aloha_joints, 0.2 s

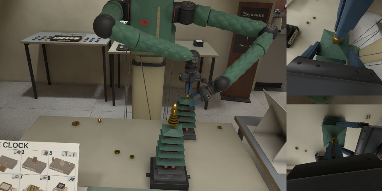R joints 90 2 -110 107 84 -71 -88, 534 237 298, 0 0 -100, -22 97 0, 7. L joints 68 73 -105 119 130 -33 -86, 535 257 237, -2 -81 -58, -100 3 0, 92. Torso joints 840. Base. Camera 1816 -12 889, -90 -1 -44, -2 100 3
[1.183, 1.277, -1.831, 2.081, 2.263, -0.581, -1.509, 0.84, 1.576, 0.043, -1.922, 1.863, 1.463, -1.236, -1.528, 0.07, 0.840, 0.000, 0.000, 0.000]

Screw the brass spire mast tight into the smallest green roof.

[1.179, 1.275, -1.830, 2.078, 2.270, -0.581, -1.516, 0.79, 1.558, 0.049, -1.909, 1.862, 1.452, -1.252, -1.071, 0.00, 0.842, 0.000, 0.000, 0.000]
